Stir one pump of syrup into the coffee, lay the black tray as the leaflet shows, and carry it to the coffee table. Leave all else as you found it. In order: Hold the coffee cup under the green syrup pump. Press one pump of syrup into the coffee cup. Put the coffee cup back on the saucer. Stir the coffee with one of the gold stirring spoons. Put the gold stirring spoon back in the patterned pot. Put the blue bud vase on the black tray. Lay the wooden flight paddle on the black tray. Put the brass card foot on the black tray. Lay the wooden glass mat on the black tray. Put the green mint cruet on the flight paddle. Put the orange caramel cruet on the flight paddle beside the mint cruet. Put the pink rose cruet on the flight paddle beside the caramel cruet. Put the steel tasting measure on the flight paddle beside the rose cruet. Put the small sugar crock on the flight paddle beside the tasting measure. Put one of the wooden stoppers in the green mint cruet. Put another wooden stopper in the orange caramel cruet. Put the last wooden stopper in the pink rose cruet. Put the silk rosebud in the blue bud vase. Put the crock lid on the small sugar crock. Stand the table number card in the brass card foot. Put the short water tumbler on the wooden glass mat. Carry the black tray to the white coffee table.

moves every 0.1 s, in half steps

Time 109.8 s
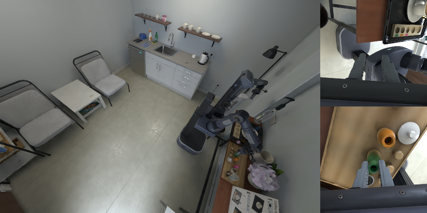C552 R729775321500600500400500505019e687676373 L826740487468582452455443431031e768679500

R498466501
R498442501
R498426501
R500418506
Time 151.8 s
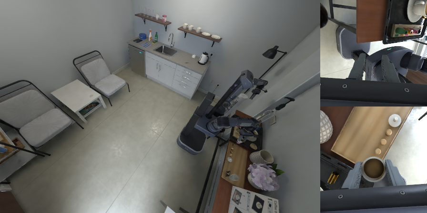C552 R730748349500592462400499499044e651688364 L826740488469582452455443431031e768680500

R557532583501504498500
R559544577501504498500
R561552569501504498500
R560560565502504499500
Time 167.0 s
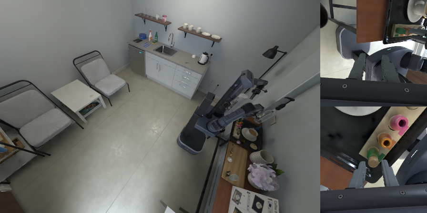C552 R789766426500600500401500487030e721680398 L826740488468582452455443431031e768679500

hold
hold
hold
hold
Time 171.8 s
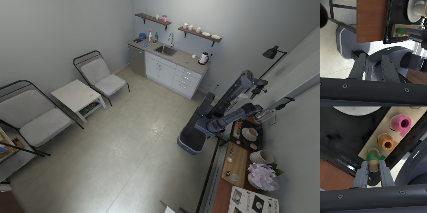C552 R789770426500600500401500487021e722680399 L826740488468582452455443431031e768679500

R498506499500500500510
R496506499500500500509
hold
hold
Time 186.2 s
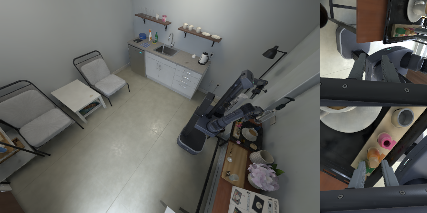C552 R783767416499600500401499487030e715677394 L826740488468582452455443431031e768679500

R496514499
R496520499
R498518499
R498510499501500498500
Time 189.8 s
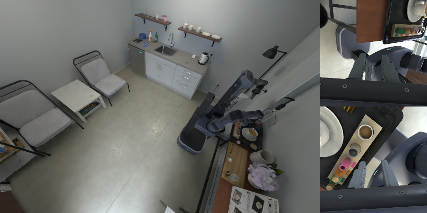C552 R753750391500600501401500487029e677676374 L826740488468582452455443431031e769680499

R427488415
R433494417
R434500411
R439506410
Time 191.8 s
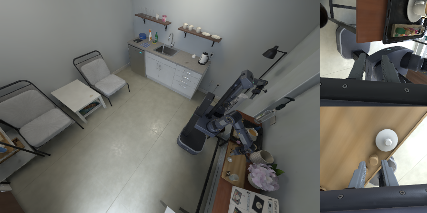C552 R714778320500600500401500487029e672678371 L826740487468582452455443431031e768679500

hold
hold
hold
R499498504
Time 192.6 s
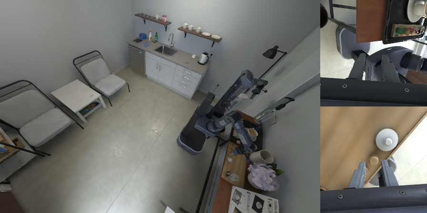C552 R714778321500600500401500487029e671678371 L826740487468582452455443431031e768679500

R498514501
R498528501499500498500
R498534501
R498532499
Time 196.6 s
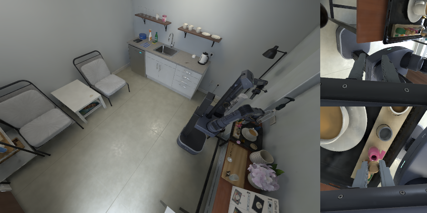C552 R777763407500600500400500505020e706675388 L826740488468582452455443431031e768680500

hold
hold
hold
hold
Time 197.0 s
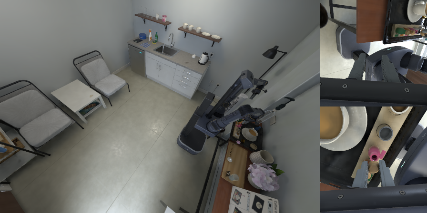C552 R777763407500600500400500505020e706675388 L826740488468582452455443431031e768680500

R496500499
hold
hold
hold
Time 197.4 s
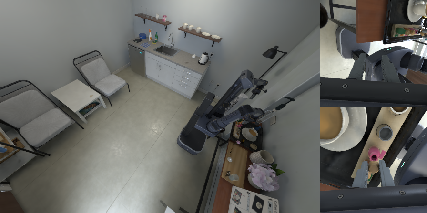C552 R777763407500600500400500505020e706675388 L826740488468582452455443431031e768680500

R497508497
R495516497
R495520497
R495518497
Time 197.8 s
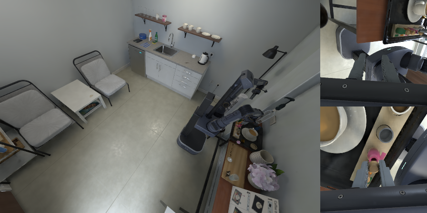C552 R777766406500600500400500505020e707676388 L826740488468582452455443431031e768680500

R496516499
R496516499
R496518499
R498516499
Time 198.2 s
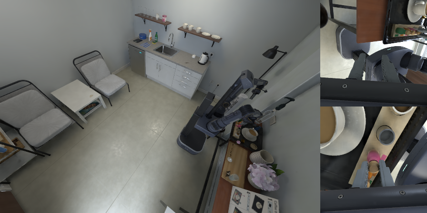C552 R777771406500600500400500505020e709676389 L826740488468582452455443431031e768680500

hold
R496500499500500500510
R496500499500500500509
hold
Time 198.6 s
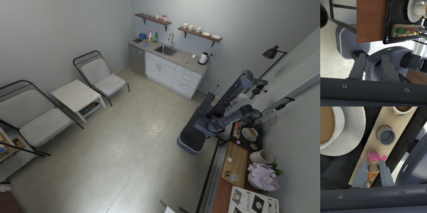C552 R777771406500600500400500505021e709676389 L826740488468582452455443431031e768680500

hold
hold
hold
hold
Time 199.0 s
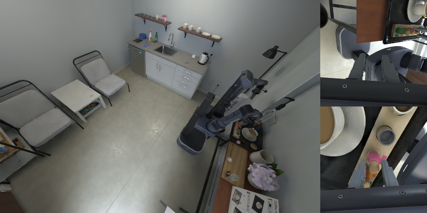C552 R777771406500600500400500505029e709676389 L826740488468582452455443431031e768680500

R498490499
R498480499
R498476501
R498478501
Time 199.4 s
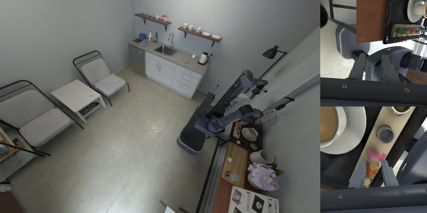C552 R777768406500600500400500505029e708676389 L826740488468582452455443431031e768680500

R496486499
hold
hold
R498498499500500500471
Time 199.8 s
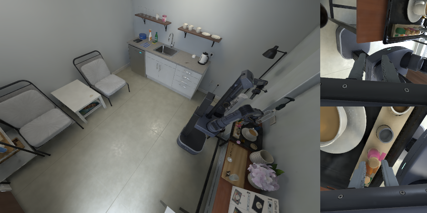C552 R777767406500600500400500505029e707676388 L826740488468582452455443431031e768680500

hold
hold
hold
hold
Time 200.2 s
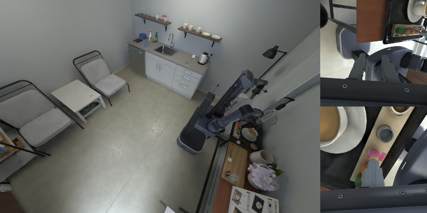C552 R777766406500600500400500505000e707676389 L826740488468582452455443431031e768680500

R496500499
hold
R496508499
R496514499
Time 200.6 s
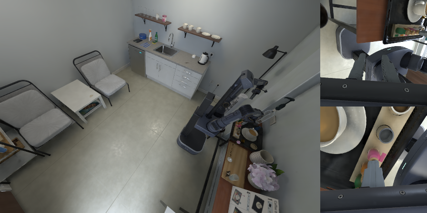C552 R777768406500600500400500505000e708676389 L826740488468582452455443431031e768680500

R496518499
R496518499
R496526499
R496532499
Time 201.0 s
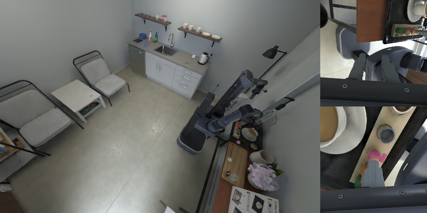C552 R777769406501600500400501505000e708676389 L825740488469582452455443431031e768679500

R494532498
R494530498
R494520498
R494510498
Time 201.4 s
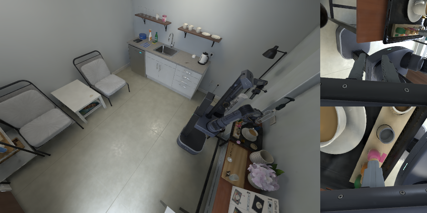C552 R777769406501600500400501505000e708676389 L826740488468582452455443431031e768680499

R496498499
R496488499
R496488499
R496492499501500498530
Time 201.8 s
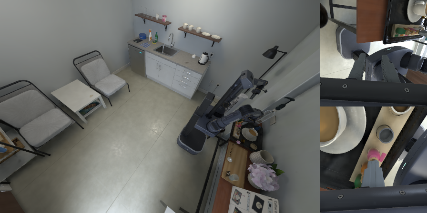C552 R777767406500600500400500505000e708676389 L826740488468582452455443431031e768680500

hold
hold
hold
hold
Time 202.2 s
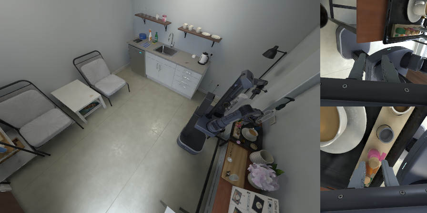C552 R777767406501600500400501505030e707676388 L826740488468582452455443431031e768680500

hold
R496500499
R496508499
R496516499
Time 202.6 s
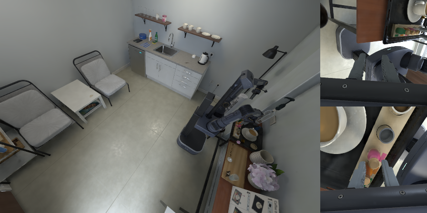C552 R777768406501600500400501505030e708676389 L826740488468582452455443431031e768680500

R496518499
R496518499
hold
hold
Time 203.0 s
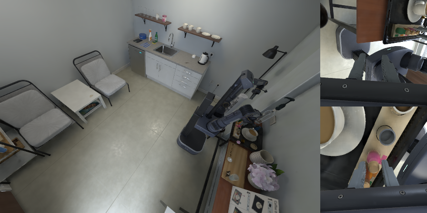C552 R777771406500600500400500505030e709676389 L826740488468582452455443431031e768680500

hold
R498500499500500500470
hold
hold
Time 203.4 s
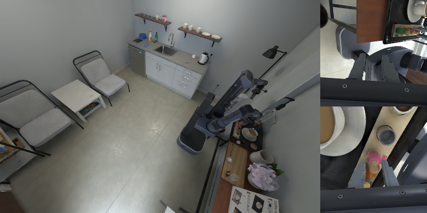C552 R777771406500600500400500505030e709676389 L826740488468582452455443431031e768680500

hold
hold
hold
R498496501
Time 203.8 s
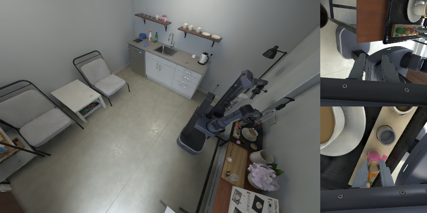C552 R777771406500600500400500505020e709676389 L826740488468582452455443431031e768680500

R498490501
R496488499
hold
hold
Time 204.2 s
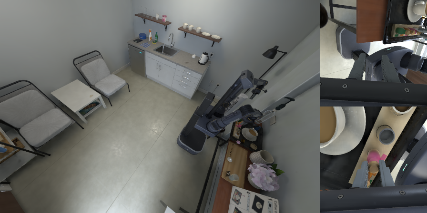C552 R777770406500600500400500505020e708676389 L826740488468582452455443431031e768680500

R498498499
hold
hold
hold
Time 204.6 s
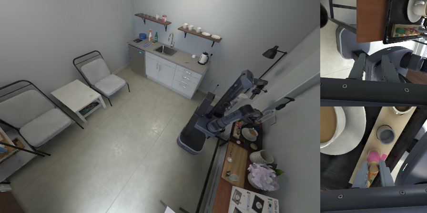C552 R777770406500600500400500505020e709676389 L826740488468582452455443431031e768680500

R496504499
R496510499500500500510
R496508499500500500509
hold
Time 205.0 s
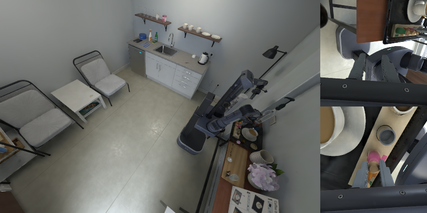C552 R777771406500600500400500505021e709676389 L826740488468582452455443431031e768680500

hold
hold
hold
R498496499
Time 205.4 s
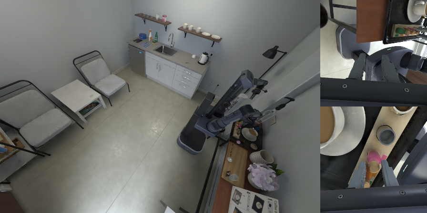C552 R777771406500600500400500505029e709676389 L826740488468582452455443431031e768680500

R498478499
R493458494500500500514
R476448471498500499500
R457448443496500501500
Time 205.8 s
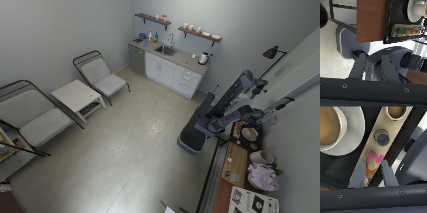C552 R774763402501600499400501505036e704675387 L826740488468582452455443431031e768680500

R442456427494500500500
R437464416492500500500
R434474413492500500500
R432482410491500502500
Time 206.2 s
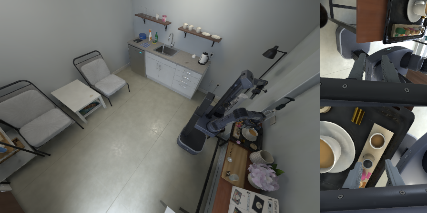C552 R763756387501600495400501505043e688675378 L826740488468582452455443431031e768680500

R432490410491500502500
R431496408491500502500
R432500410491500502500
R432500410489500501500
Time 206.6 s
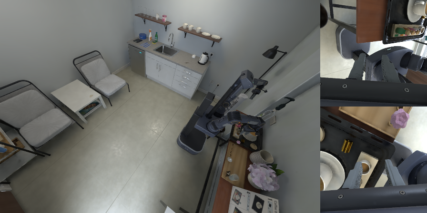C552 R747755365500599488400500505043e673678371 L826740488468582452455443431031e768680499

R432498410491500502500
R435498415493500502500
R447500433494500500500
R463500451
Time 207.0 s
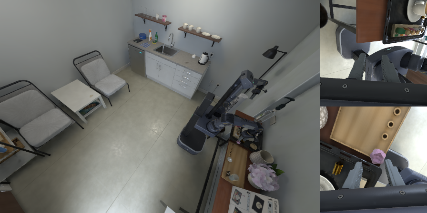C552 R735755349500599484400500504043e660682369 L826740487468582452455443431031e768680499

R480500474
R492500492498500501500
hold
hold
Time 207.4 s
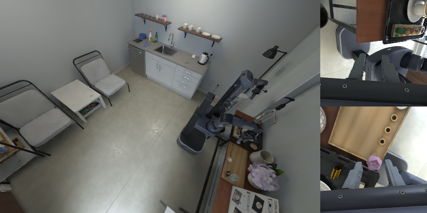C552 R733755347499598482400500504043e658683369 L826740488468582452455443431031e768680500

hold
R498514501
R498532501
R498542501
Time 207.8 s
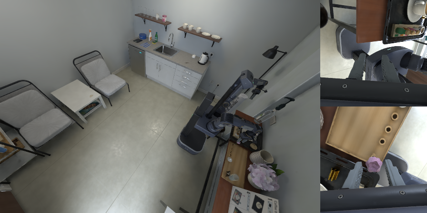C552 R733760347499598482400500504043e659682369 L826740488468582452455443431031e768680500

R498542501
R498538501
R498532501
R498518499
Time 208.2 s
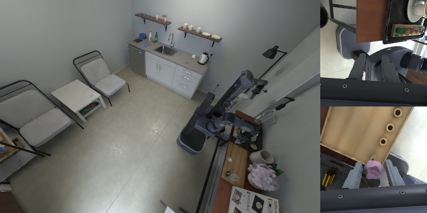C552 R733767347499598482400500504043e662681370 L826740488468582452455443431031e768680500

hold
hold
R498498501501502498497
hold
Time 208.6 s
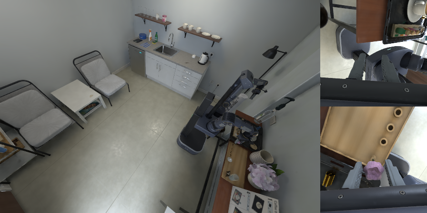C552 R733767347499598483400500505043e662681370 L826740488468582452455443431031e768680500

R498500501500500500500
hold
R498500499500500500497
hold
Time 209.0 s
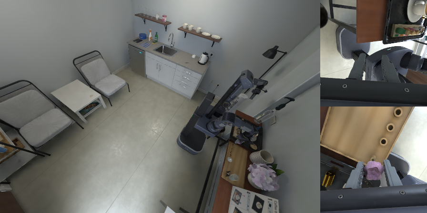C552 R733768347499598483400500505037e662681370 L826740488468582452455443431031e768680500

R498498499500500500497
hold
R498498501500500500497
R498500501
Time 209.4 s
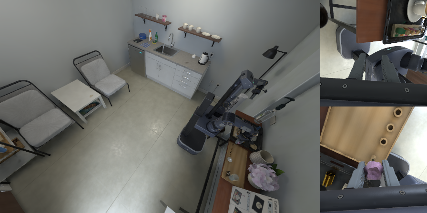C552 R733767347499598483400500505032e662681370 L826740488468582452455443431031e768680500

R498500501500500500497
hold
hold
hold
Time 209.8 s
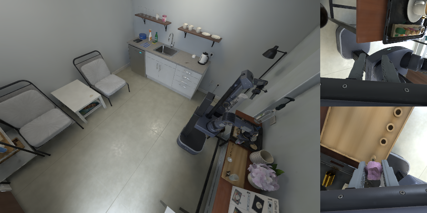C552 R733767347499598483400500505030e662681370 L826740488468582452455443431031e768680500

R498500499500500500497
R498500499500500500496
R498496499500500500508
R498476499500500500508
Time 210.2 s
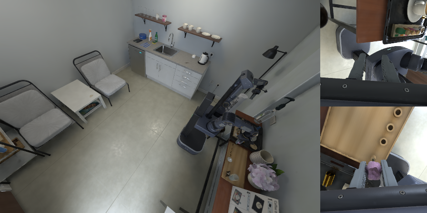C552 R733767347499598483400500505027e662681370 L826740488468582452455443431031e768680500

R499454502
R509436506501496498508e485508488
R521430514500492500500e501502490
R553440528500482500500
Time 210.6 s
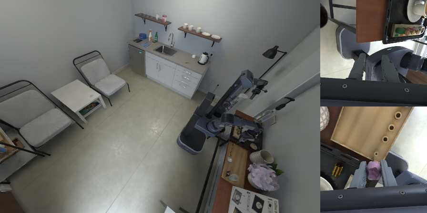C552 R737753349500598483400500500026e659682368 L825740487468582452455443431031e768679500

R582458542500474500500
R595472549500470500508
R598474552500468500500
R598478552500466500500
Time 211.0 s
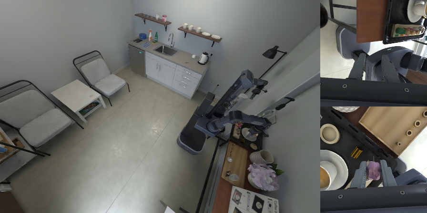C552 R758747360503598483402499478025e676677372 L826740488468582452455443431031e768679500

R598482552501464498500
R596486552501464498508
R596490552501462498500
R595496549501462498500
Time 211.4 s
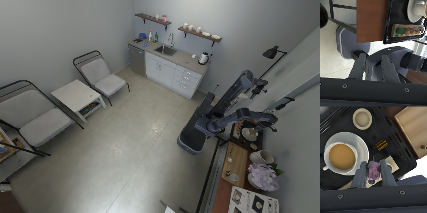C552 R779745371508598485412499452024e695675379 L826740488468582452455443431031e768679500

R593498549501462498500
R592500551501464498508
R592500551501464498500
R596498552501462498500
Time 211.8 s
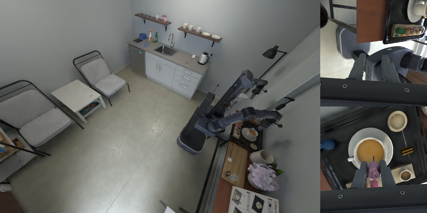C552 R800745382512599487428500430023e713677384 L826740488469582452455443431031e768679500

R599498550501464498500
R598500552501466498500
R596500552501468498500
R595498549501472498508
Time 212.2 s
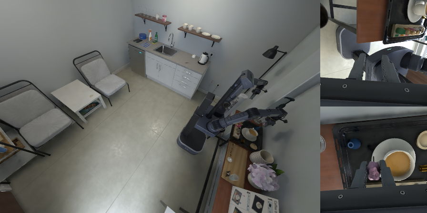C552 R822744393515599491448500415023e732686389 L826740488469582452455443431031e768679500

R595498549501472498500
R574500540501478498500
R553500528500484500500
R525498515
